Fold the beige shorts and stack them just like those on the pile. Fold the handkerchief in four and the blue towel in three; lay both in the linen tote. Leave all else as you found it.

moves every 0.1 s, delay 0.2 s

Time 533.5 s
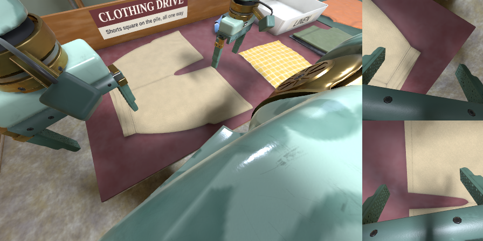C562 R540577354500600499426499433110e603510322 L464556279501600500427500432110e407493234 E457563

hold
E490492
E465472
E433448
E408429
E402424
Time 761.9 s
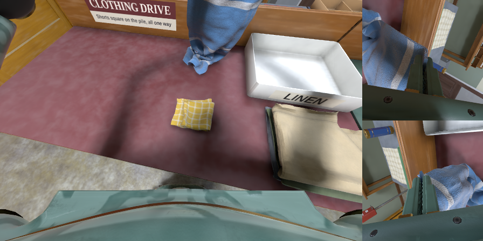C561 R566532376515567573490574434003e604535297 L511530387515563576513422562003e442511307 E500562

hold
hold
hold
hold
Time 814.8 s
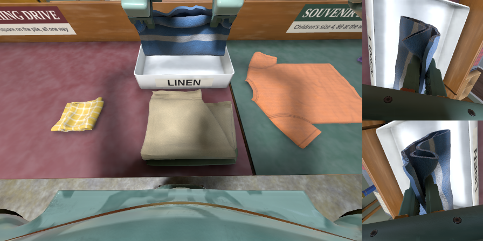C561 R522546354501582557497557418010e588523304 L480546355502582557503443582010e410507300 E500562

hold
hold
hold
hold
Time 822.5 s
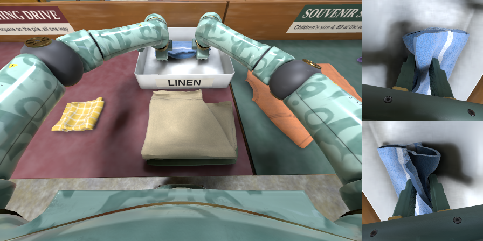C561 R522599401501576565499565424030e566556308 L480599401501576565500435576030e433546311 E500562

R500498496496500500500 L501498496496500500500
R500499491493500500500 L501499491494500500500
R500500487492500500500 L500500487492500500500
R500500485491500500500 L499500485491500500500
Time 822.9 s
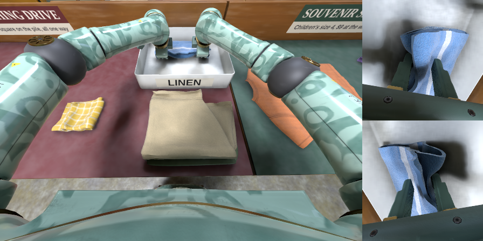C561 R522599401500579561499561421030e565554309 L480598401501579561500439579030e435545311 E500562

R500500483491500500500 L500500484491500500500
R499500483491500500500 L500500483491500500500
R500500482490500500500 L500500482491500500500
R500500482490499500500 L500499482490500500500
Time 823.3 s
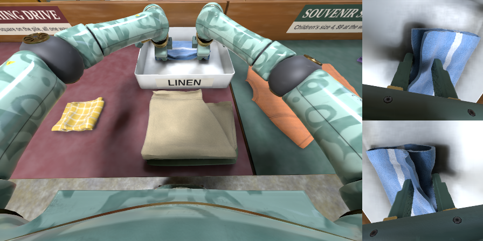C561 R522599394500586550499550414030e565554309 L480599395501587550500450587030e434544311 E500562

R500499482491500500500 L500499482491500500500
R500498483493500500500 L500498483493500500500
R500491485496500500500 L499492485496500501500
R501483488 L500483487e491486500
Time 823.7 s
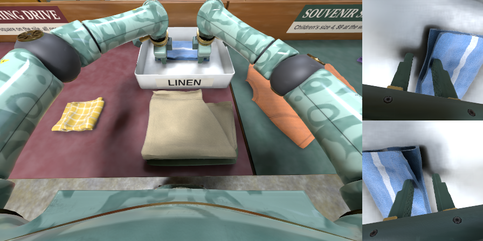C561 R522599387500592538499538408030e566553309 L480599387501592539500461592030e432543311 E500562

R501473490 L501473489500500500500
R500467491502500500500e510483502 L500467492501500500500
R500462493504500500500 L499462494503500500500
R500460494504500500500 L500460494504500500500
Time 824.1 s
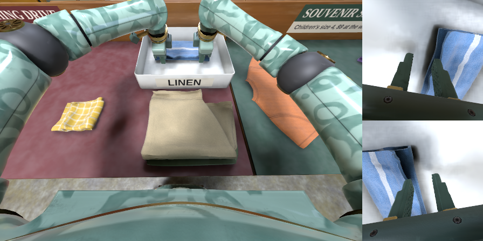C561 R522591382500593536499536407030e571549309 L480590382500593537500463593030e428536311 E500562

R500463495503500500500 L500463495504500500500
R499469496502500500500 L500470496
R500483498 L499483498501500500500
R500494499 L500493499
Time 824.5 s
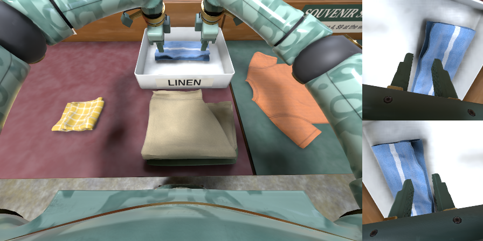C561 R522575380500591542499542409030e573542309 L480575380500591542500458591030e425529310 E500562

hold
hold
R501493497500500500540 L498493496499494499528
R503488496499500500540 L494487493498488498500
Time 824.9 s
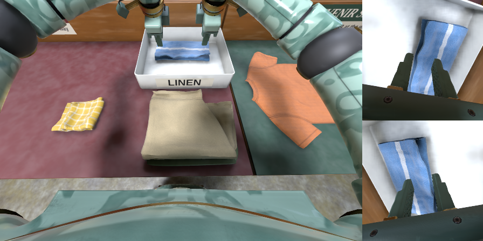C561 R522572380500591542499542409030e573541309 L480572380500591542500458591030e425528310 E500562

R505485493498500500534 L490485489498486497500
R507485490497500500500 L486487485498486497500
R510485488 L483488482497486497500
R512485486498500500500 L481490479497486498500
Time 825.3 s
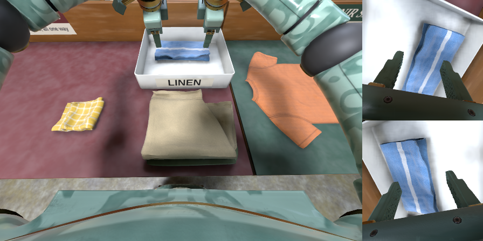C561 R524567377500592539499539408080e575538309 L476567376496592539482461590058e422523309 E500562

R513486484497500500500 L479492477497486498500
R513487482497500500500 L477493475497486497500
R515487481 L475494473497486497500
R517486480498500500500 L474495472497486498500
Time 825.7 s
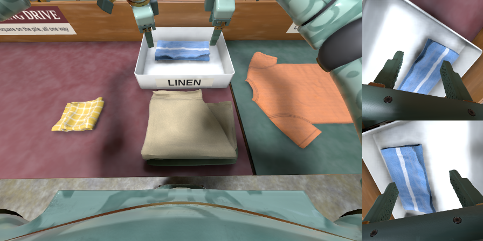C561 R529562372500593537499537407080e582534307 L469564368492593535465465587058e413518305 E500562

R518487478497500500500 L474497471497486498500
R519488477497500500500 L472499470496486497500
R519487477497500499500 L472500469496486497500
R519487476497500500500 L471500468497486497500
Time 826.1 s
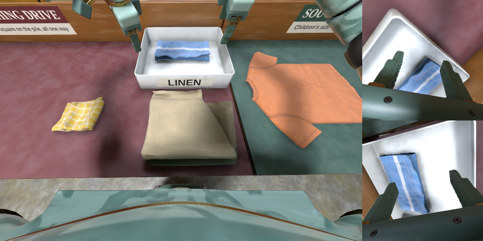C561 R536556363500594534499534406080e591530304 L458562357489595530447469579058e402514298 E500562

R520488476497500500500 L471502468497486498500
R521489476497500500500 L471503468497486498500
R521489476497500499500 L472505468496486498500
R520489475497500500500 L472506468496486497500
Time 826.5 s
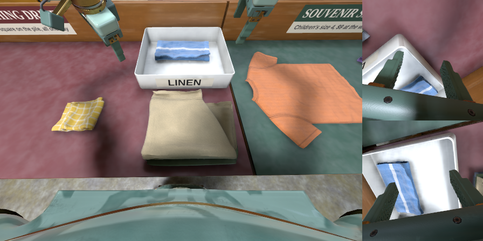C561 R545551352500595530499530405080e601526298 L444563342488596523428475565058e390512289 E500562

R519490475497500500500 L472508469497486497500
R520491476497500500500 L473509470497486497500
R519491477497500500500 L475511471497486498500
R519491478497500500500 L476513472496486498500
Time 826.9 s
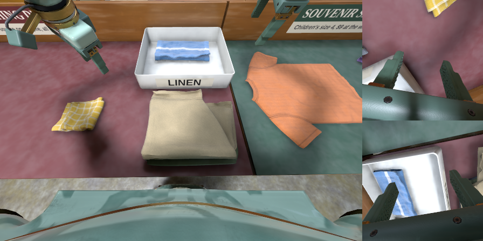C561 R552547343500596527499527404080e609522291 L434565331488598518417480552058e379514279 E500562

R518492479 L478515475496486497500
R517492480497500500500 L480517477497486497500
R516493481 L483518480497486498500
R515493482497500499500 L486519483497486498500
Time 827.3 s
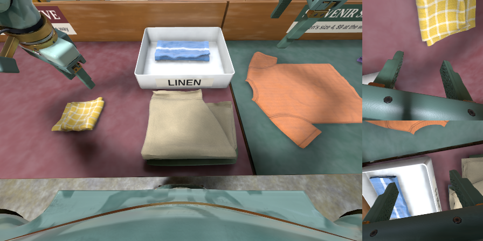C561 R560544334500597524499524403080e616519283 L424571320489599510407486535058e371519269 E500562

R514494483497500499500 L489520486497486498500
R512495485497500500500 L492521489497486497500
R511495486 L496520493497486497500
R509496489498500500500 L498517496498487498500
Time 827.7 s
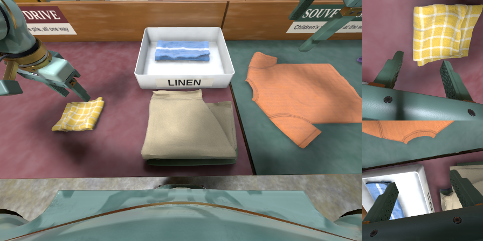C561 R567541326500598520500520402080e621517277 L418581313491600503401491513058e368524264 E500562

R505498493 L499510498499492499500
hold
hold
hold
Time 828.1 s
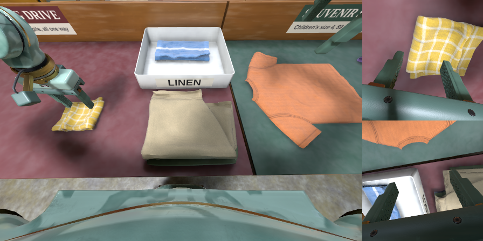C561 R569540323500598518500518402080e622516274 L417586312493600500400493501058e367526263 E500562

hold
L501505500500500500492
L501510500
L501514500
L501516499
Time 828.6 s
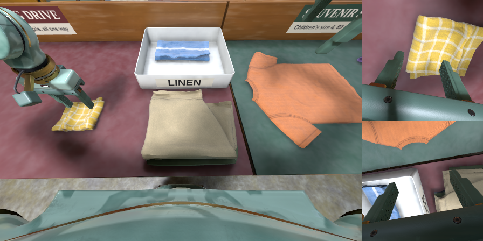C561 R569540323500598518500518402080e622516274 L417587312493600500400493501050e367526264 E500562

L501519499
L501519500e501504504
Re500496498 L501519501e502502505
L501517501
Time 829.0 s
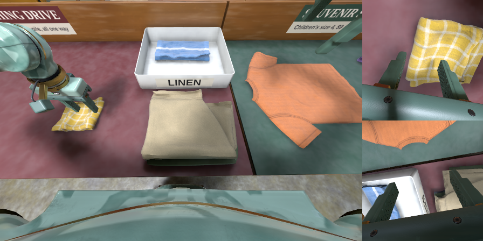C561 R569540323500598518500518402080e622517274 L418595312493600500400493501050e368528265 E500562

L500515499
R501500499 L500512499
L500507500
hold
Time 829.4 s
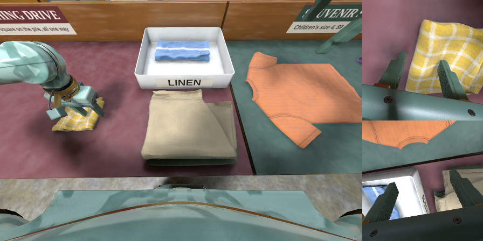C561 R569540323500598518500518402080e622516274 L418602313493600500400493501050e368530267 E500562

hold
hold
hold
hold
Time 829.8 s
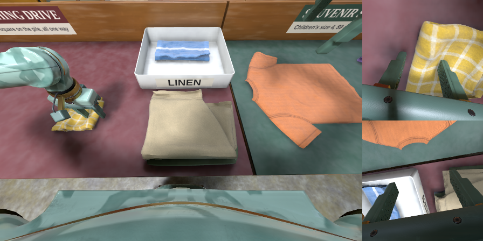C561 R569540323500598518500518402080e622516274 L418603313493600500400493501050e368530267 E500562

L500499500
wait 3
L500500500
L500501500
L500502500
L500502499
L500503499
hold
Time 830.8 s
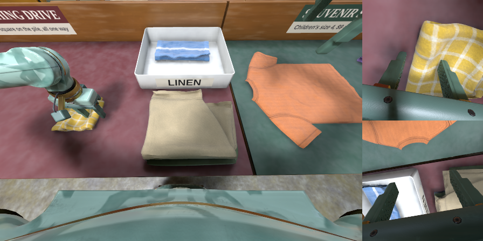C561 R569540323500598518500518402080e622516274 L418604313493600501400493501050e368530267 E500562

L499502499499500500500
hold
L499502499500500501493
L497502499500500502500
L495502500500500503492
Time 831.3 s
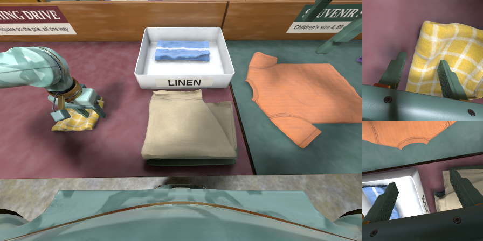C561 R569540323500598518500518402080e622516274 L418604313494600500400494501050e368531267 E500562

L494503500500500503500
L493503500500500503491
L492503500500500503500
L492502500500500503491
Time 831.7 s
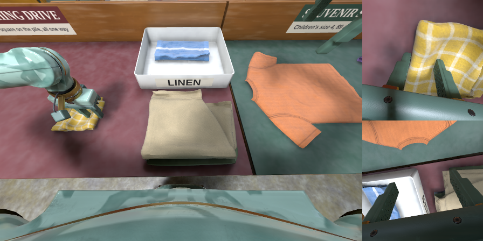C561 R569540323500598518500518402080e622516274 L417604313491600500400491501030e368530267 E500562

L492502499500500504500
L493502499500500504492
L493502499
L493502500500500503493
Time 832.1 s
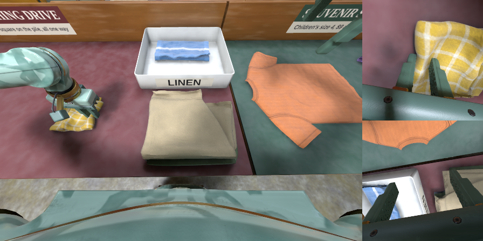C561 R569540323500598518500518402080e622516274 L415604313488599500401488501015e368530267 E500562

L493502500500500503500
L495501500500500503495
L495502499500500503495
hold
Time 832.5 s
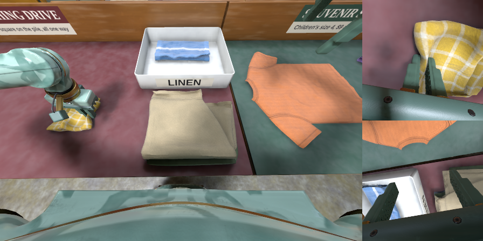C561 R569540323500598518500518402080e622516274 L413604313485599500401485501008e368530267 E500562

L498502499
L498502499500500501500
hold
hold
